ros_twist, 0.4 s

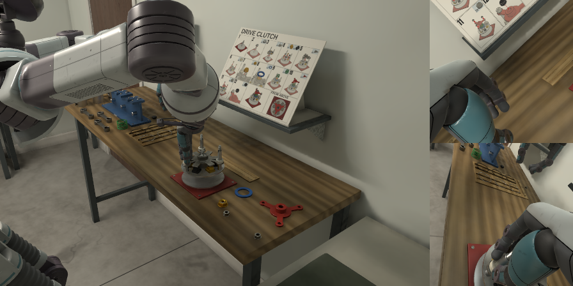R 532 -224 121, 2 3 -100, 49 87 3, 7, tips 21 43 153, 33 72 155, 9 70 153. L 639 50 206, -2 2 -100, -97 25 2, 29, tips 21 -33 153, 33 -82 155, 9 -82 155. Base. Camera -63 -1185 702, 54 73 -42, 80 -60 0

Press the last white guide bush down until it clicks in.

right_twist: {linear: {x: -0.001, y: 0.003, z: -0.034}, angular: {x: 0.00, y: 0.00, z: 0.00}}
right_gripper: {position: 0.008}
right_thumb: {thumb_x: 0.002, thumb_y: 0.003, thumb_z: -0.001}
right_index: {index_x: 0.000, index_y: 0.000, index_z: -0.003}
right_middle: {middle_x: 0.002, middle_y: 0.004, middle_z: 0.003}
left_twist: {linear: {x: 0.000, y: 0.000, z: 0.000}, angular: {x: 0.00, y: 0.00, z: 0.00}}
left_gripper: {position: 0.029}
left_thumb: {thumb_x: 0.000, thumb_y: 0.000, thumb_z: 0.000}
left_index: {index_x: 0.000, index_y: 0.000, index_z: 0.000}
left_middle: {middle_x: 0.000, middle_y: 0.000, middle_z: 0.000}
cmd_vel: {linear: {x: 0.000, y: 0.000}, angular: {z: 0.000}}
